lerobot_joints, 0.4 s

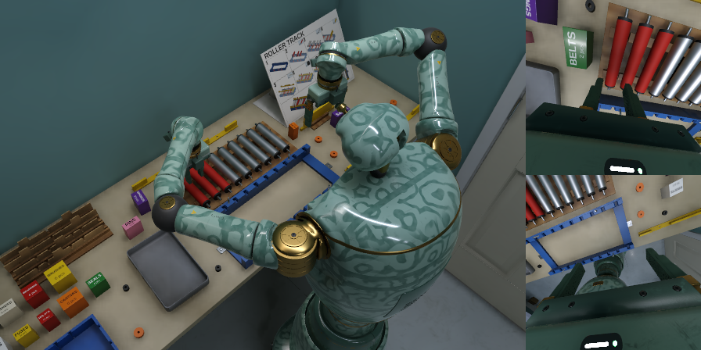R joints 131 38 -100 115 -96 109 -141, 388 -139 1164, 0 0 -100, 0 -100 0, 110. L joints 91 38 -88 82 121 -108 84, 550 236 975, -1 1 -100, 9 -100 -1, 36. Torso joints 338. Base. Camera -296 609 2134, 49 -38 -79, -59 -80 1
{"right_j1.pos": 130.7, "right_j2.pos": 37.7, "right_j3.pos": -99.8, "right_j4.pos": 114.6, "right_j5.pos": -96.3, "right_j6.pos": 109.0, "right_j7.pos": -140.6, "right_grip.pos": 100, "left_j1.pos": 91.3, "left_j2.pos": 38.5, "left_j3.pos": -87.5, "left_j4.pos": 82.3, "left_j5.pos": 120.8, "left_j6.pos": -108.4, "left_j7.pos": 83.7, "left_grip.pos": 33, "t1.pos": 337.9, "forward.pos": 0.0, "left.pos": 0.0, "turn_left.pos": 0.0}

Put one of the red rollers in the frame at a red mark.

{"right_j1.pos": 130.7, "right_j2.pos": 37.7, "right_j3.pos": -99.8, "right_j4.pos": 114.6, "right_j5.pos": -96.2, "right_j6.pos": 109.0, "right_j7.pos": -140.6, "right_grip.pos": 100, "left_j1.pos": 86.8, "left_j2.pos": 37.0, "left_j3.pos": -87.0, "left_j4.pos": 78.9, "left_j5.pos": 114.9, "left_j6.pos": -103.6, "left_j7.pos": 79.7, "left_grip.pos": 33, "t1.pos": 338.0, "forward.pos": 0.0, "left.pos": 0.0, "turn_left.pos": 0.0}
